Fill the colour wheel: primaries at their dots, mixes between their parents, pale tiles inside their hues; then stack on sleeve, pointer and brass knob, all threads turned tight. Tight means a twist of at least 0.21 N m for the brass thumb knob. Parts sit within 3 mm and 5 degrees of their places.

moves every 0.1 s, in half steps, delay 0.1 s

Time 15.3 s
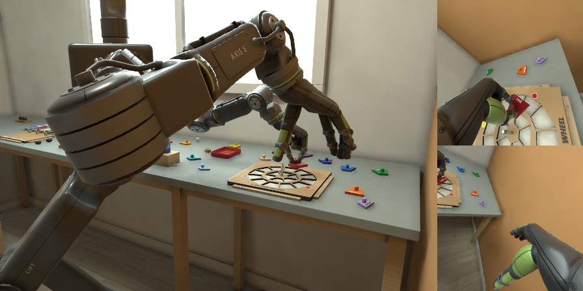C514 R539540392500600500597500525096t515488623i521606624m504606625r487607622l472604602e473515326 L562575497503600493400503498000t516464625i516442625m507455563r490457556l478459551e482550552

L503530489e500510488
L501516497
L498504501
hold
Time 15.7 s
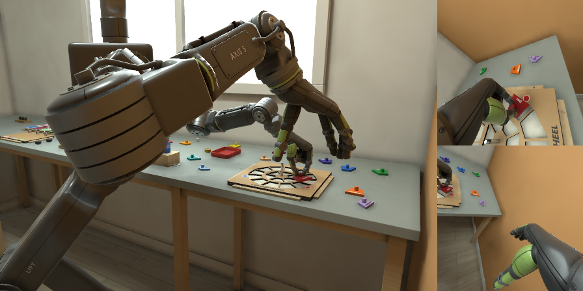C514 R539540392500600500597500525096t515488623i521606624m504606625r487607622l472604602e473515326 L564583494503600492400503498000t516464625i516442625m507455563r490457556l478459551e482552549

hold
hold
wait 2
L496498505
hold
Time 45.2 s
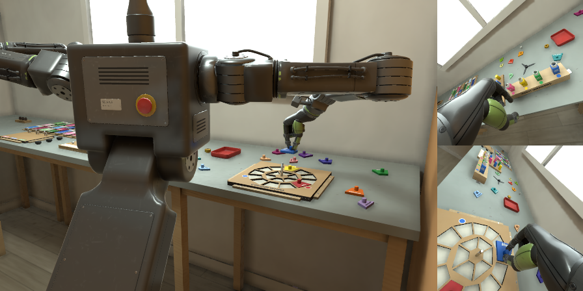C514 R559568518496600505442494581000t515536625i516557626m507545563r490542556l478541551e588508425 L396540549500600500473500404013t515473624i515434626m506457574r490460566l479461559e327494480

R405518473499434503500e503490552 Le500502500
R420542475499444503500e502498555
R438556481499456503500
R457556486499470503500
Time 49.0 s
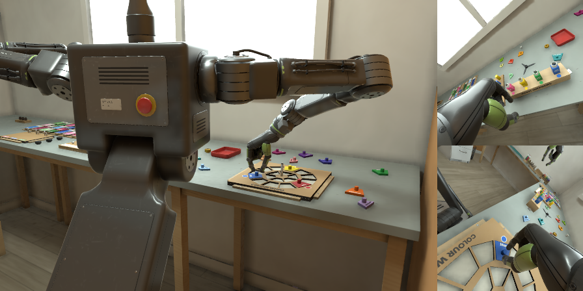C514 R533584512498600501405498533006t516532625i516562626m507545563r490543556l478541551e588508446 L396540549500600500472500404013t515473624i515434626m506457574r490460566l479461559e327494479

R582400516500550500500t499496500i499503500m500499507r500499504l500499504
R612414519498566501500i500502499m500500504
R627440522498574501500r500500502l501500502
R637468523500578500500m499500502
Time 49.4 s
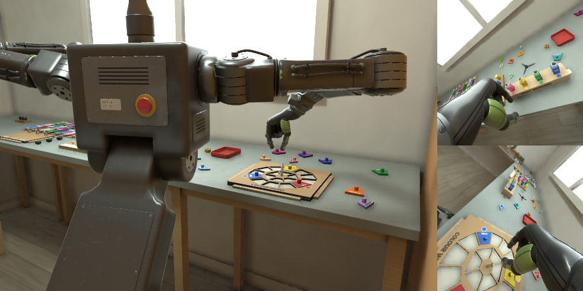C514 R552565515499600501426498567012t515527625i515566625m507544570r490542561l478540555e589506431 L396540549500600500473500404013t515473624i515434626m506457574r490460566l479461559e327494479

R639488522499580498500m499500502l500500502
R641498521499580498500m500500502r500500502l500500502
R641500518499580498500m500500502
R642500515499580498500m500500502r500500502
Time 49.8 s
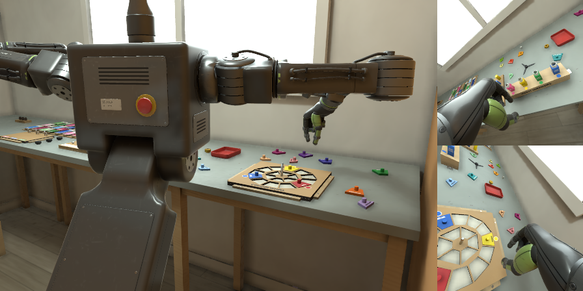C514 R582563520499600501476499597013t515527625i515567625m506543572r490541564l478540558e588508422 L396540549500600500473500404013t515473624i515434626m506457574r490460566l479461559e327494479

R641500514499580498500m500500502l500500501
R643500513499580498500r500499501e501488530
R640504512499580498500r500499501e503484545
R634518513499576498500e503484556
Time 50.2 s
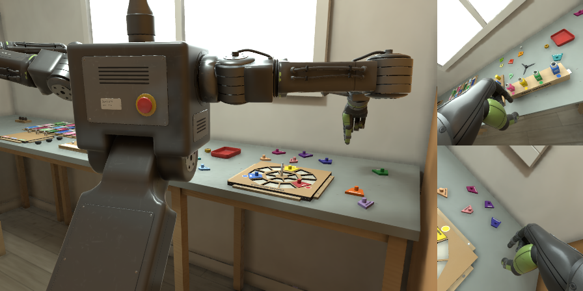C514 R613563522499600500536500593013t515527625i515567625m506543574r490541565l478540559e588507425 L396540549500600500473500404013t515473624i515434626m506457574r490460566l479461559e327493479

R626536511499572498500e503488571
R607556511501562497500e501496579
R583572511501550497500e496504584
R559570509499534498500
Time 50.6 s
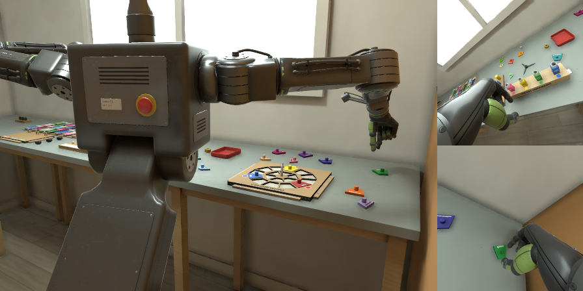C514 R638572524499600500576501564013t515527625i515567625m506543574r490540566l478540559e589504439 L396540549500600500473500404013t515473624i515434626m506457574r490460566l479461559e327493479

R535554507498520497500
R515534502
R503516501501502497500
hold
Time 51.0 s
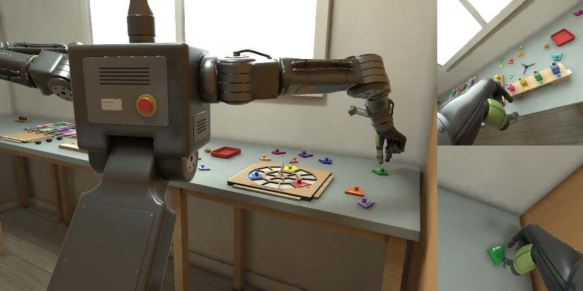C514 R646582525500600499584501554013t515527625i515567625m506543574r490540566l478540559e588507451 L396540549500600500473500404013t515473624i515434626m506457574r490460566l479461559e327494479

R497500499500500500500
hold
hold
hold
hold
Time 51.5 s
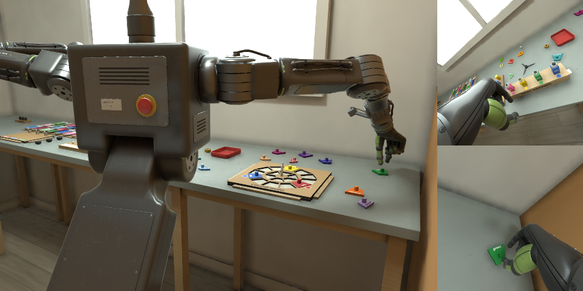C514 R645583526500600500585500553013t515527625i515567625m506543574r490540566l478540559e588508451 L396540549500600500473500404013t515473624i515434626m506457574r490460566l479461559e327494479

hold
R497508499
R497520499
R500528500
R500528500t501506499i500496500
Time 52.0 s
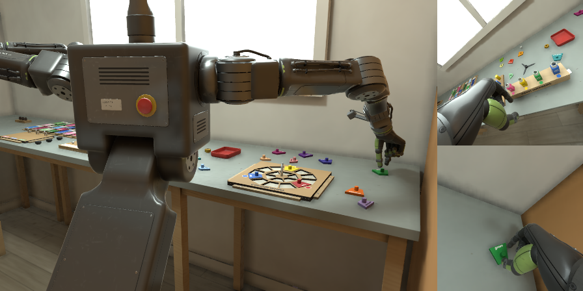C514 R645586526500600500584500554013t515527625i515567625m506543574r490540566l478540559e587509452 L396540549500600500473500404013t515473624i515434626m506457574r490460566l479461559e327494479

R499520498
R497510499t500505500i500496500
R497502499t500503500i500496500
Rt500503500i500496500
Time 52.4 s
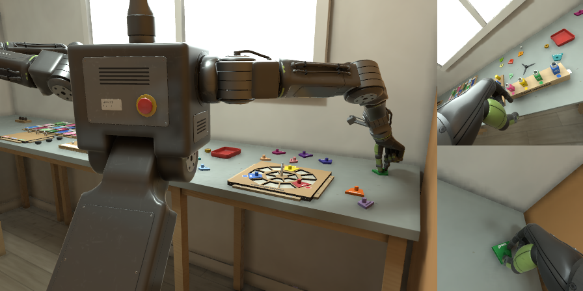C514 R645590526500600500585500553005t515532624i515563625m506543574r490540566l478540559e587511453 L396540549500600500473500404013t515473624i515434626m506457574r490460566l479461559e327494479

R499500498t500504500i500495500
Rt500504500i501495500
Rt500499500i501495500
Rt500502499i500498499
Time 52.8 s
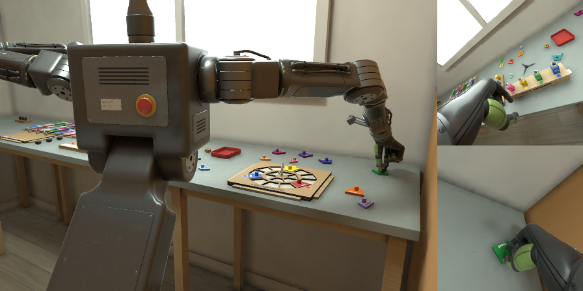C514 R645590526500600500585500553001t515534625i516558626m506543574r490540566l478540559e587511453 L396540549500600500473500404013t515473624i515434626m506457574r490460566l479461559e327494479

R497496499t501507498i501494498m500500499r500500499l501500499
R488470500500498500500t501511497i501492497m500500497r500500497l501500497
R474440499502496499500
R440424501502490499500m500500497r500500497l501500497
R405430501502482499500m500500497r500500497
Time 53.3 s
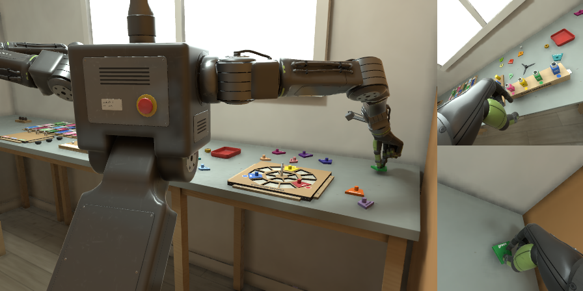C514 R643584526500600500584500555000t515535624i516558625m506544572r490540563l479540557e588508449 L396540549500600500473500404013t515473624i515434626m506457574r490460566l479461559e327494479

R380454502503478501500m500500497l500500498e503484435
R365480504503474501500m500500497r500500497l500500498e501494448
R359496505503472501500e500502465
R356500505502474503500m500500497r500501497l500501498
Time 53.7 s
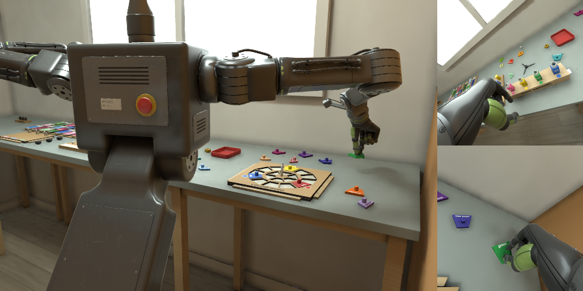C514 R619574527501600502574498567000t515535624i516558625m507544568r491540560l479540554e589505436 L396540549500600500473500404013t515473624i515434626m506457574r490460566l479461559e327493480

R356500505502474503500
R359500505501472502500m500500497r499501498l500501498
R359502505501472502500
R360500504504474502500e499492526
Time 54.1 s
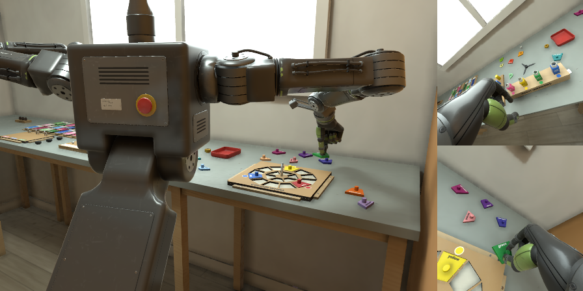C514 R588574528500600504559497580000t515535624i516558625m507544565r490541557l479541552e589506433 L396540549500600500473500404013t515473624i515434626m506457574r490460566l479461559e327494480

R363500505504474502500m500501498r500502499l500501499
R370502505502474503500
R388512504501478502500
R408524502501482502500
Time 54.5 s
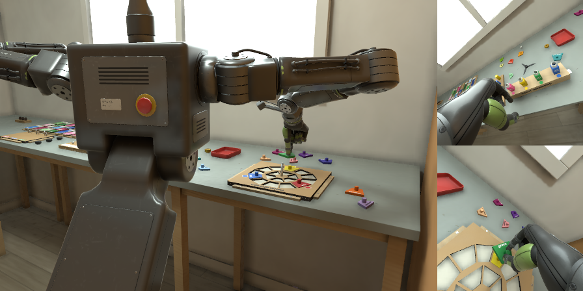C514 R559575529497600506543496590001t515535624i516558625m507545563r490542556l478542551e589504441 L396540549500600500473500404013t515473624i515434626m506457574r490460566l479461559e327494480

R436538501501488502500e494508548
R459544501501492502500e492512542
R479534501e497512523
R493518500e499506510
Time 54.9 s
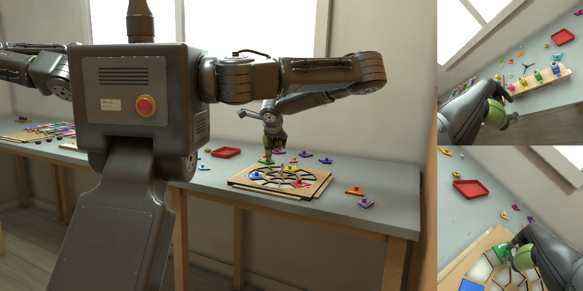C514 R543582529496600506534495594001t515535624i516558625m507545562r490543556l478542551e587506452 L396540549500600500473500404013t515473624i515434626m506457574r490460566l479461559e327494480

R499506498e501500502
hold
hold
hold
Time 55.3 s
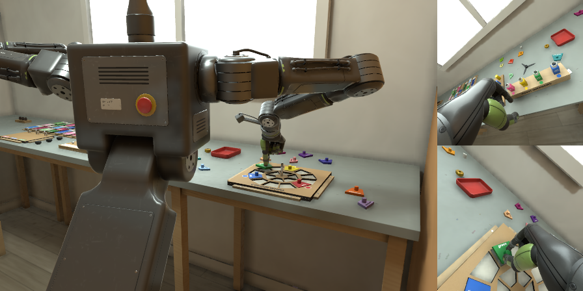C514 R542585529496600507533495594001t515535624i516558625m507545562r490543556l478542551e587507453 L396540549500600500473500404013t515473624i515434626m506457574r490460566l479461559e327493479

hold
hold
R503498501
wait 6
R500504496504498502500
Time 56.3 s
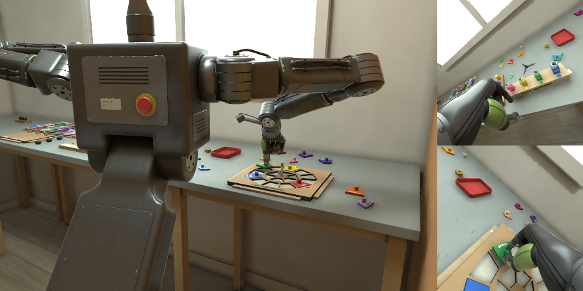C514 R543585530496600507533495594001t515535624i516558625m507545562r490543556l478542551e587507453 L396540549500600500473500404013t515473624i515434626m506457574r490460566l479461559e327493479

R499506494507496503500
R499508494
R500508496
R502506496
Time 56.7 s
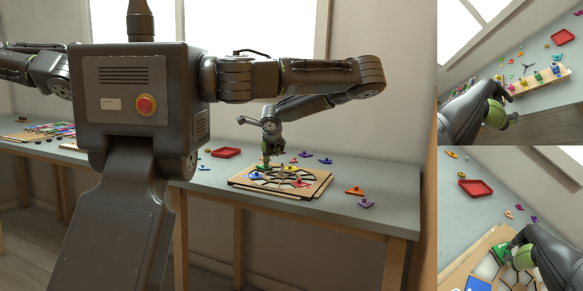C514 R542586529494599509532493595001t515535624i516558625m507545562r490543556l478542551e587508452 L396540549500600500473500404013t515473624i515434626m506457574r490460566l479461559e327493479

R504502495
R501502497493500497500
R498504501489500493500
R498504504489500493500
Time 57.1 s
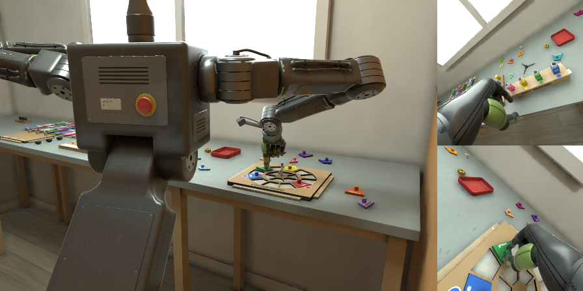C514 R543587528496600506532495595001t515536624i516558625m507545562r490543556l478542551e587508452 L396540549500600500473500404013t515473624i515434626m506457574r490460566l479461559e327493479

R498504501492500495500
R498502501
hold
hold
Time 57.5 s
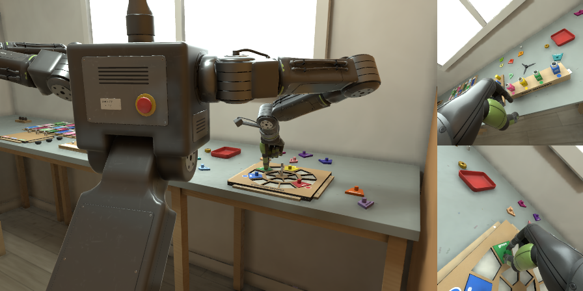C514 R542588529499600502531499595001t515536624i516558625m507545562r490543556l478542551e586508456 L396540549500600500473500404013t515473624i515434626m506457574r490460566l479461559e327493479

hold
R502500499500498500500t500505499i501493498
Rt500502499i500498499
R502500499500498500500t500499500i500501500
R502496499t500497500i500503500
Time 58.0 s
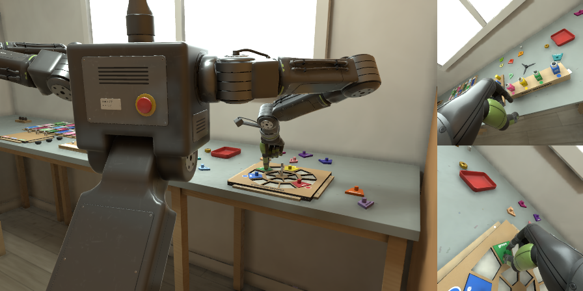C514 R542588529499600502530499595001t515535624i516559625m507545562r490543556l478542551e586508456 L396540549500600500473500404013t515473624i515434626m506457574r490460566l479461559e327493479

R502478499500502500500t500495500i499505500
R505460501
R522458510500504500500m500500502r500498502l500499501
R546468522500504500500t500496500i500503500m500499507r500498506l501498505e502478485
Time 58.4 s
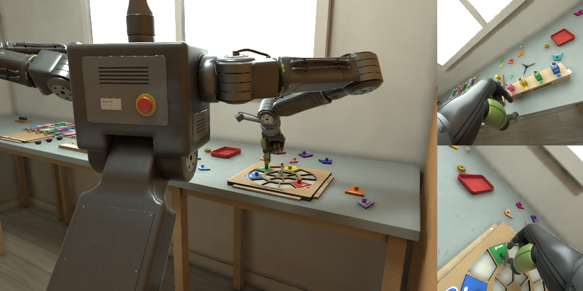C514 R543583529499600502531499595008t515531624i515564626m507545562r490543556l478542551e587506455 L396540549500600500473500404013t515473624i515434626m506457574r490460566l479461559e327493479

R575482537500506500500m500499505r500500505l500498504
R599494548500508500500m499499507r500499503l501498504
R609498554500508500500m499500505r500500502l501498503
R613498556500508500500m500500505r500500502
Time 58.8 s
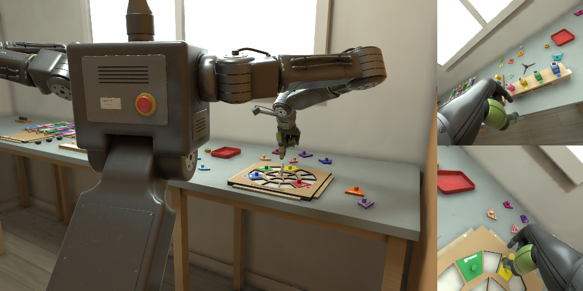C514 R561580538499600501536499593012t515528624i515566626m506543570r490541561l479539556e587503452 L396540549500600500473500404013t515473624i515434626m506457574r490460566l479461559e327493479

R615498557499508498500r500500502l500500502
R614498555499510498500r500500502
R611496553499510498500r500500502
R602498551501508497500r500500502l500501501
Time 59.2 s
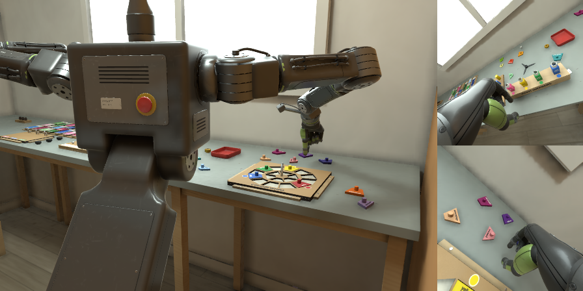C514 R586580550499600500542500591012t515527624i515567626m507543574r490541564l479538558e586503456 L396540549500600500473500404013t515473624i515434626m506457574r490460566l479461559e327493479

R589498544502506499500
R572500534500506500500l500500501
R551504523
R533508516501504497500
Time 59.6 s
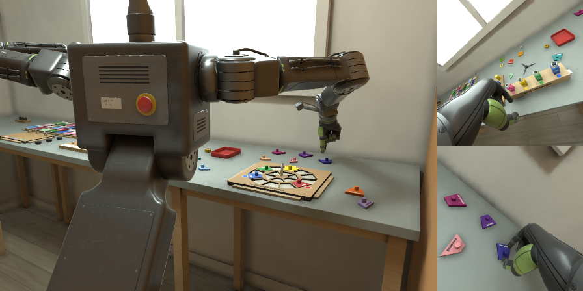C514 R603580560499600500546501589012t515527624i515567626m507543574r490541566l478539559e583505466 L396540549500600500473500404013t515473624i515434626m506457574r490460566l479461559e327493479

R517512506
R508510502
R502506499
hold
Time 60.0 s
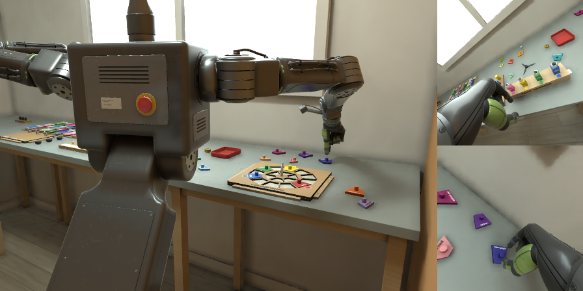C514 R607583561500600500547500588012t515527624i515567626m507543574r490541566l478539560e582508469 L396540549500600500473500404013t515473624i515434626m506457574r490460566l479461559e327493479

hold
hold
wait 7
R500508496
R501520495
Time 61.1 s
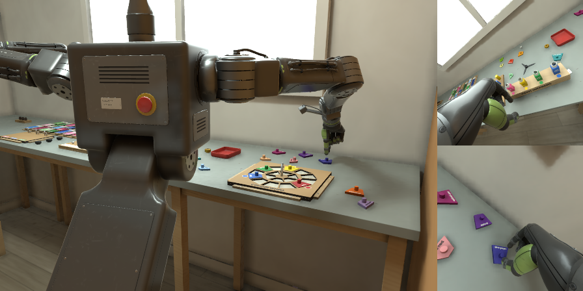C514 R607583561500600500547500588012t515527624i515567626m507543574r490541566l478539560e582508469 L396540549500600500473500404013t515473624i515434626m506457574r490460566l479461559e327493479

R501528495
R499526498t500504500i500494500
R500520500
R499512498t500504500i500494500
